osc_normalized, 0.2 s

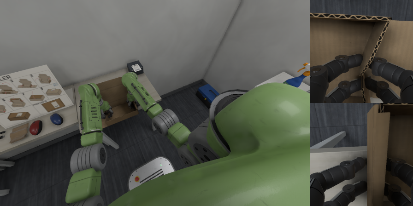R 552 -113 795, 1 1 -100, 3 100 1, 11, tips 18 -2 144, 18 25 144, -18 25 144, -18 2 144. L 551 97 808, 0 0 -100, 2 100 0, 0, tips 18 8 147, 18 -4 144, -18 -2 143, -18 10 146. Base. Camera 94 -33 1472, 50 -26 -83, -46 -89 0

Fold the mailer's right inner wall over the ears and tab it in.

[0.011, -0.002, 0.040, 0.013, -0.008, 0.002, 0.85, 0.000, 0.007, -0.001, 0.000, -0.008, -0.001, 0.000, -0.008, -0.003, 0.000, 0.014, -0.001, 0.007, 0.001, 0.012, 0.007, -0.006, 0.000, 1.00, 0.000, 0.000, 0.000, 0.000, 0.000, 0.000, 0.000, 0.000, 0.000, 0.000, 0.000, 0.000, 0.000, 0.000, 0.000]
